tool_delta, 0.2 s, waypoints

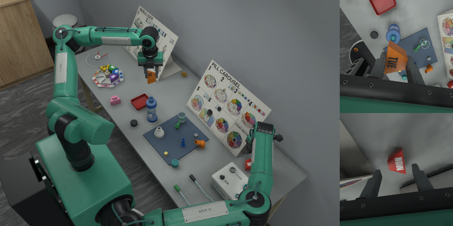R 390 1162 720, 0 100 0, 32 0 -95, 60. L -79 926 1026, 1 100 -1, 100 -1 0, 37. Base. Camera 1239, 1 76 65, 100 -1 0

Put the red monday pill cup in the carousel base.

R499501499500501501500 L499501500500501500490 B500499499
